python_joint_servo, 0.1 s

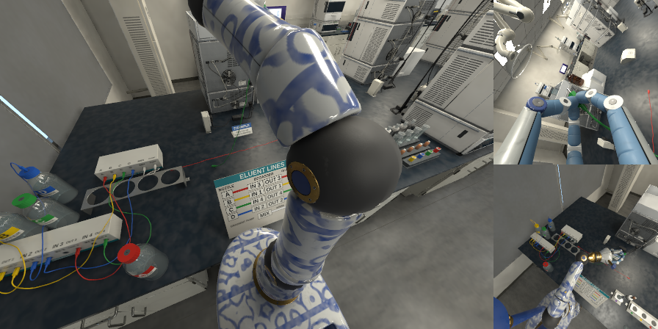R joints -12 -2 -4 81 -72 55 -111, 571 -126 737, 72 -68 -13, -11 8 -99, 1, tips 0 -4 139, 11 2 143, -10 2 143. Torso joints 575. Base. Camera 14 124 796, 62 -23 -75, -35 -94 0
arm.servo_j([-0.215, -0.039, -0.074, 1.414, -1.261, 0.955, -1.931])
arm.gripper.move(0.001)
arm.move_thumb(0.000, -0.004, 0.139)
arm.move_index(0.011, 0.002, 0.143)
arm.move_middle(-0.010, 0.002, 0.143)
torso.move(0.575)
base.move(0.000, 0.000, 0.000)

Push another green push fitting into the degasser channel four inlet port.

arm.servo_j([-0.214, -0.038, -0.075, 1.413, -1.260, 0.955, -1.931])
arm.gripper.move(0.019)
arm.move_thumb(0.000, 0.010, 0.130)
arm.move_index(-0.018, -0.011, 0.118)
arm.move_middle(0.019, -0.011, 0.118)
base.move(-0.042, 0.015, 0.000)
